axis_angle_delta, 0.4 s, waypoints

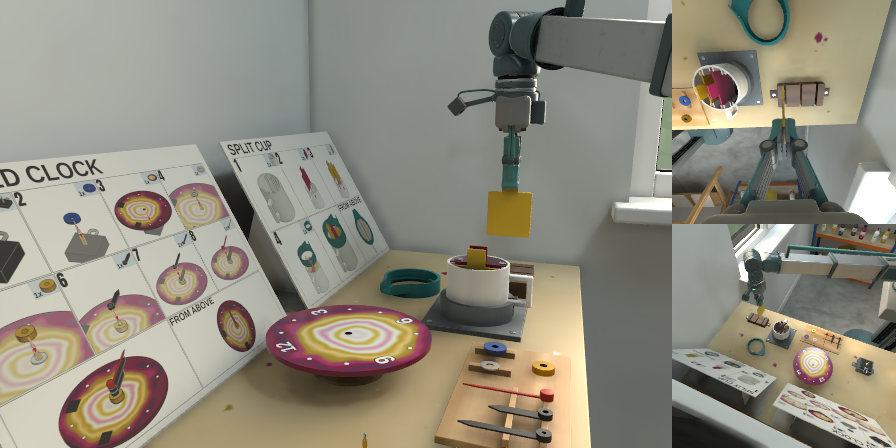R 779 525 197, 0 0 -100, 100 0 0, 2. Camera -163 440 312, 90 38 -20, 39 -92 -1

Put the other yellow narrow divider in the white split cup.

position: -10.6 2.6 0.0; rotation: -0.14 0.98 -0.12 0.2; gripper: 0.0
